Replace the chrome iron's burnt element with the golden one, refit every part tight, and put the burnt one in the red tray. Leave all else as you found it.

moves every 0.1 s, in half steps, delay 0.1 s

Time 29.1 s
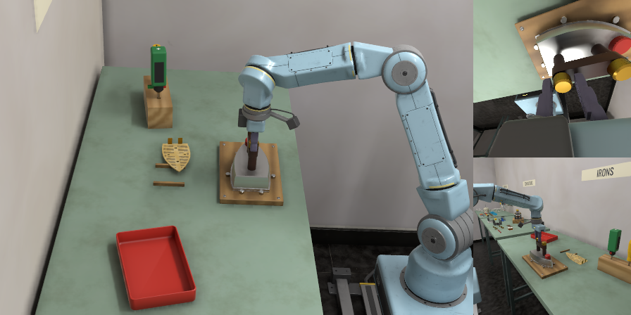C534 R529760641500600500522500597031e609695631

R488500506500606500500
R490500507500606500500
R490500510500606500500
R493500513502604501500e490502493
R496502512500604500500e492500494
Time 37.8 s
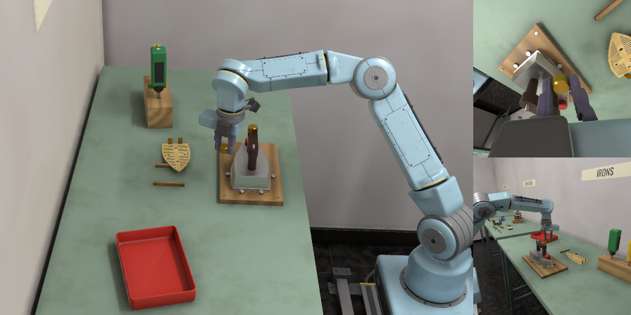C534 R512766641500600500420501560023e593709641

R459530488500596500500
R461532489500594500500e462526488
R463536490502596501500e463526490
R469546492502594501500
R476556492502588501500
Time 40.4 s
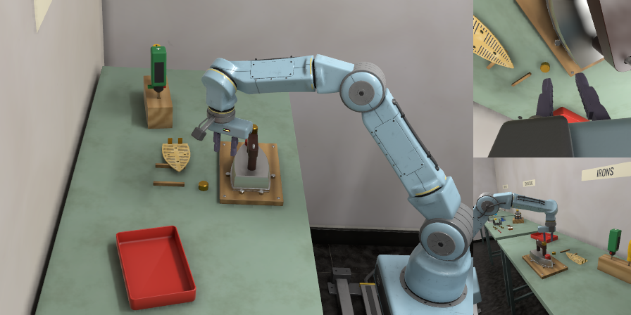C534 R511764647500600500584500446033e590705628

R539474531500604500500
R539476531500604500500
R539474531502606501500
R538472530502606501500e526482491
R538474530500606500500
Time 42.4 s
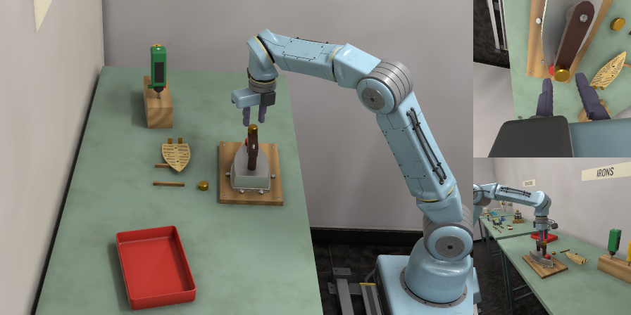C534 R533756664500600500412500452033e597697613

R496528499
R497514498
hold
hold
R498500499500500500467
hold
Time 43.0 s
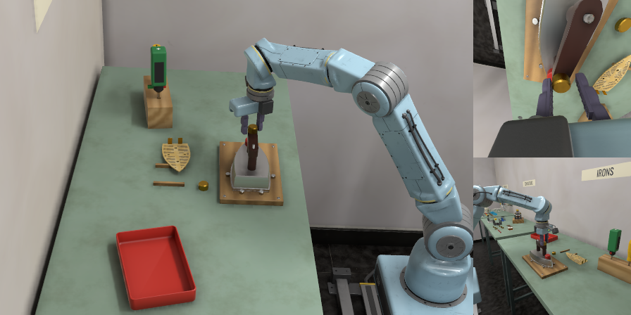C534 R532761664500600500412500452033e594698612

hold
hold
hold
hold
hold
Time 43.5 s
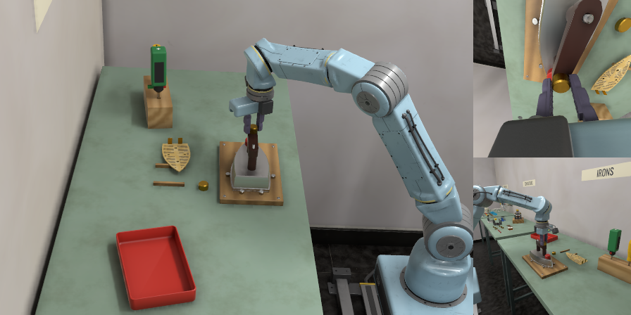C534 R532761664500600500412500453024e594698612

hold
R498500503500472500500e489506492
R495500504498440499500
R492500504500414497500
R491500506500396500500
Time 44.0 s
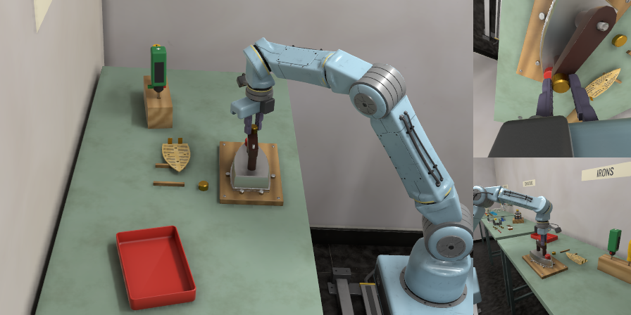C534 R531761665500600500437500422024e593699613

R488500503498390499500
R487500501498388499500
R487500498498388499500
R488500496498388499500
R487502493498388499500
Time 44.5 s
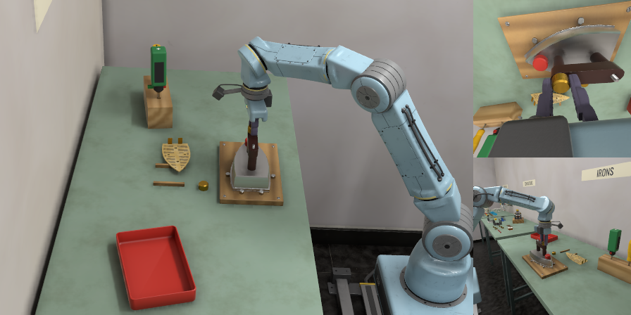C534 R529761666501600501526500403024e594699618

R490502490498390499500
R491502489497388498500
R492502487497388498500
R496500485497390498500
R499500484497390498500
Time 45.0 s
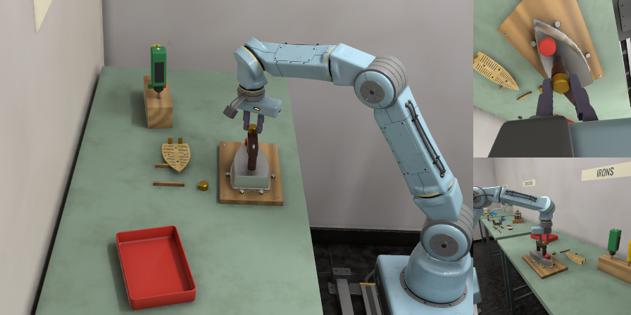C534 R527761664500600501599500485024e597699623

R501500486497392498500
R503500485497392498500
R507500487500394497500
R508500489500394497500e517494517
R510500490500394497500
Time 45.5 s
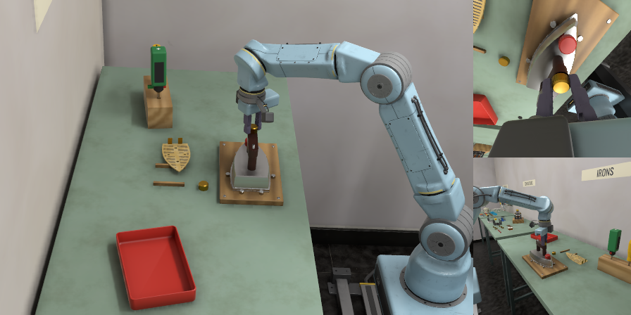C534 R527761661500600500565500576024e601697627

R510500493498394499500
R511500495498394499500
R511500498498392499500
R511500498498394499500
R510500503498396499500
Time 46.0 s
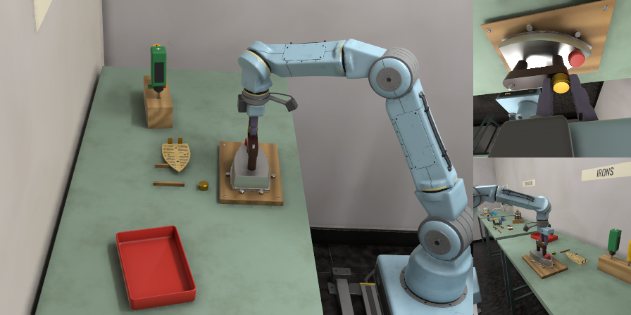C534 R530760660500600500470500595024e605696631

R509500504498398499500
R508500506498398499500
R505500506498400499500
R504502508498400499500
R501502508500404497500e507510527
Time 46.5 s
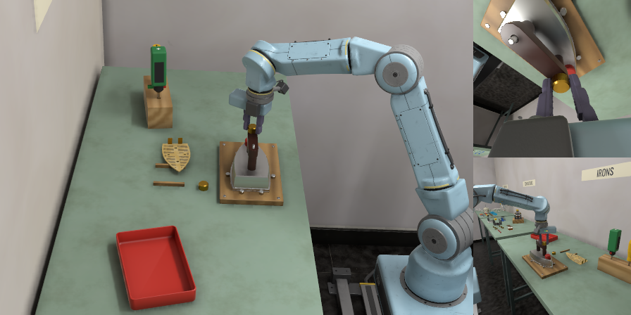C534 R532760662500600500405499530024e609696635

R500502507500408497500
R497502508497406498500e504512532
R494502508497404498500e501514533
R494502508498408499500e500514527
R495502504498438499500
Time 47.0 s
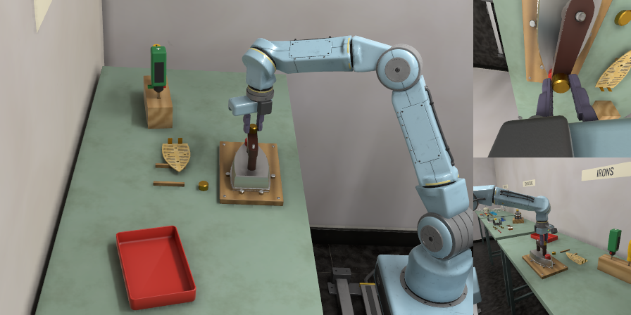C534 R532760664500600500412500453024e610699642

R494502501500466497500
R496502499501478498500e500510520
R496504499500482500500e506518539
R494504498500482500500e509528556
R494506495500480497500e506542571
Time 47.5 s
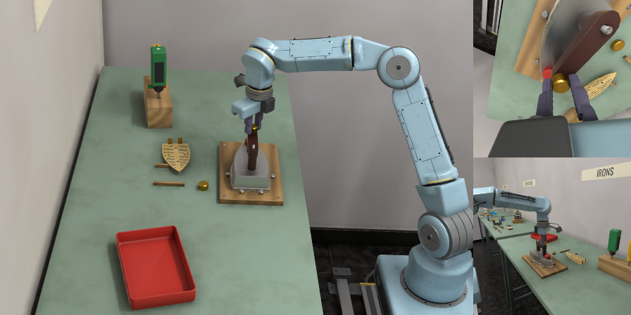C534 R532760665500600500430500428024e611702648

R494504498500482500500e506556578
R494502498500490500500e504544557
Re500520524
R495502496499500502500
hold
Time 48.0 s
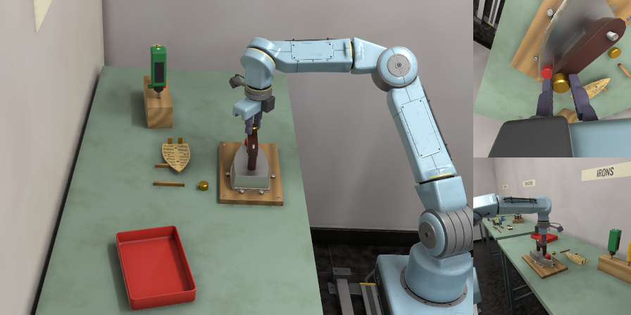C534 R532760665501600500439500421024e613711662

R495502496500500500510
R495502496500500500507
hold
hold
R496502495499504502500
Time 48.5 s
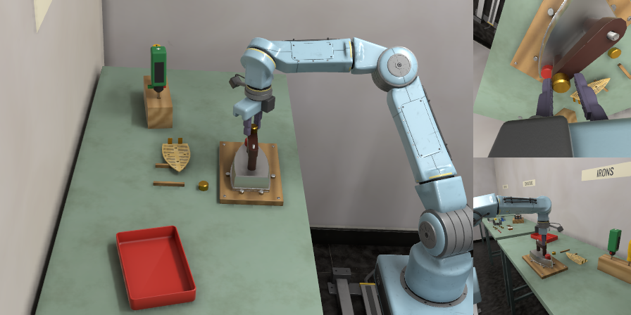C534 R532760666501600500439501421031e613711662

R499502494499526502500
R504502495500552500500
R505502489500576500500e502474467
R507502487500594500500e498454437
R504498488502602501500e497458439
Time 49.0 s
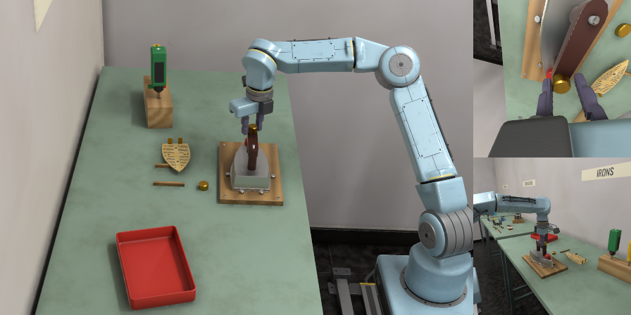C534 R533761664501600500411501454031e614708659

R501498488502602501500
R500500490502600501500
R497500488502602501500
R495500489502602501500
R494500491500602500500
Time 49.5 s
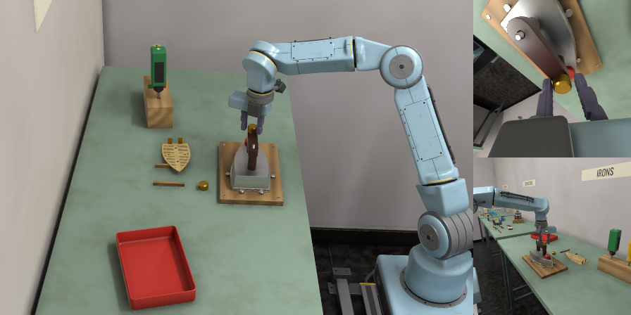C534 R532761661500600500412500548031e612701647

R491500491500600500500e490496483
R489500492502602501500e489498485
R488500496502604501500e486498482
R487498498502606501500e484498481
R487500501500604500500e482500484
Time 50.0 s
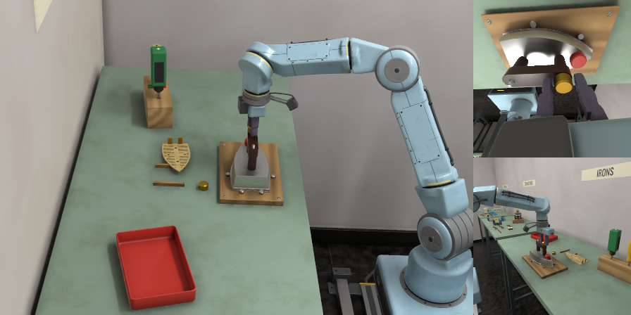C534 R530760659500600500490500600031e609699642

R488500503500604500500e483502486
R488500506502604501500e482502487
R490500507502604501500
R493500510500604500500
R495500511500606500500
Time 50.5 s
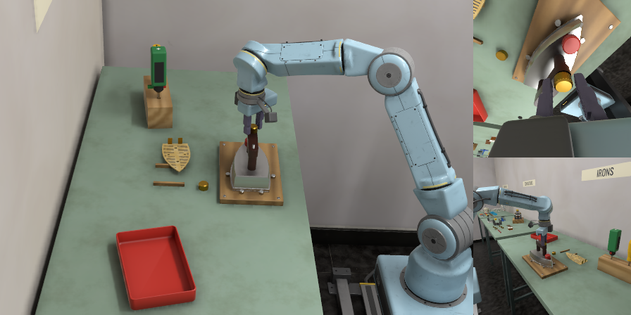C534 R527760661500600500584500554031e604700637

R496500512500606500500
R498500513500608500500
R501500513502610501500e493500493
R503500512502610501500
R508502513500608500500
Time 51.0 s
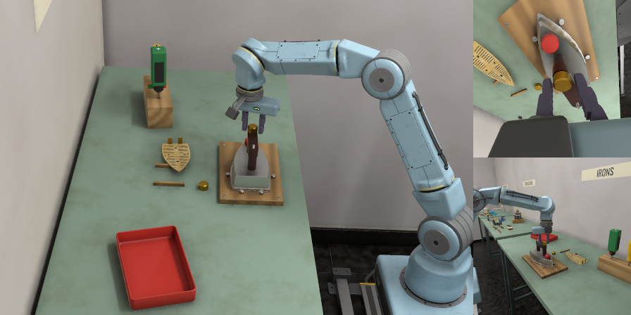C534 R526760664500600500594500465031e602700634

R509500509500608500500
R510500507502606501500
R513500507502604501500
R512500504500604500500e502494487
R513500499500604500500e504494488
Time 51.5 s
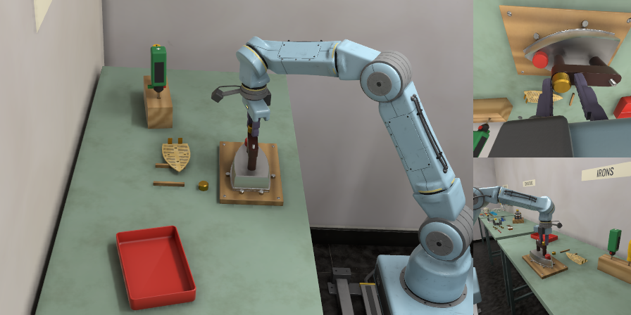C534 R529760666500600500509500400031e601698629

R513500499502604501500
R513498495502606501500
R512498494502604501500
R506500495500578500500
R502502497500546500500e490500480
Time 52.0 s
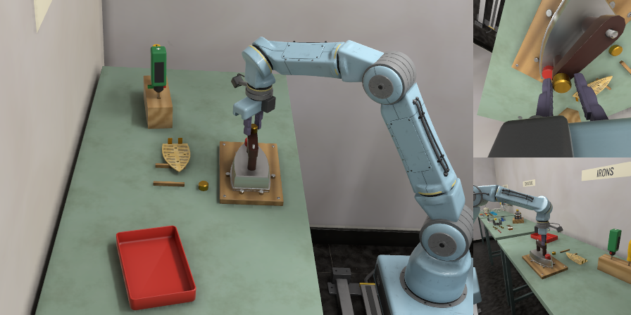C534 R532760665500600500427500432031e601697623

R502502497500528500500e480502463
R501500496500524500500e472506453
R501500496500524500500e468510452
R500500497501520498469e473510459
R500498497501512498500
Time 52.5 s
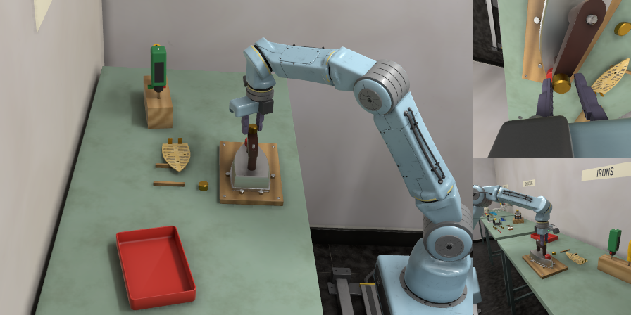C534 R532761664500600500413500450031e595698614

hold
hold
hold
hold
R499500502500490500500e496502495
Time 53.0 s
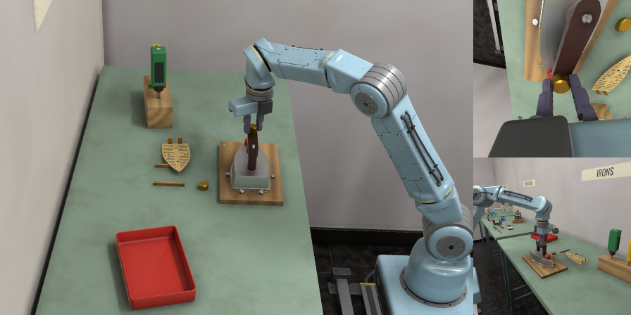C534 R532761664501600500412501453024e593698612

R498500503500464500500e494504495
R496500505499436502500
R493500507499412502500
R491500506498396499500
R488500503498390499500
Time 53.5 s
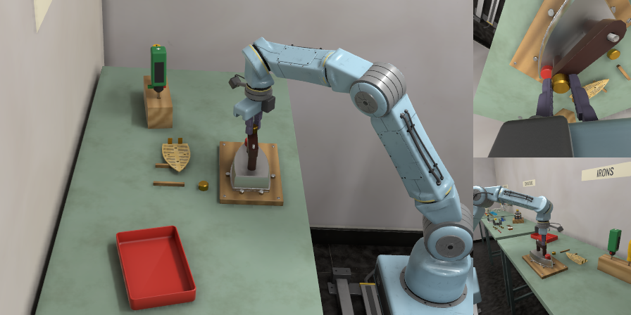C534 R531761666501600500459501409024e594699615

R487500501498390499500
R487500498497392500500
R486500495497390500500
R489500492498390499500
R490500490497390498500
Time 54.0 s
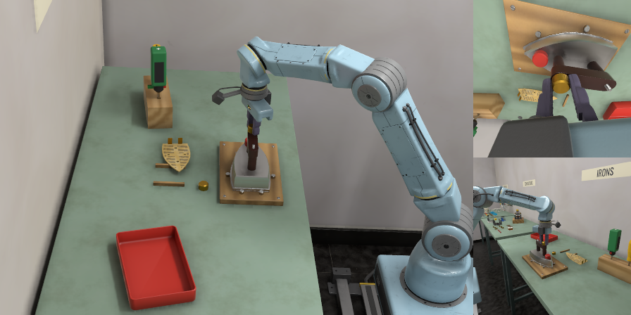C534 R528760666500600501558501419024e595699620

R491500489497390498500
R493500485497388498500
R496500485498390499500
R499500484497390498500
R502500484497392498500
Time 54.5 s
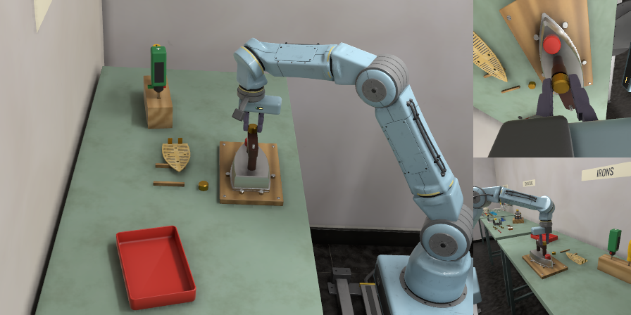C534 R526760663500600500599500510024e598698624

R505500486498394499500
R507500487500394497500
R508500489500394497500
R510500490500396497500
R510500493500394497500e519496518
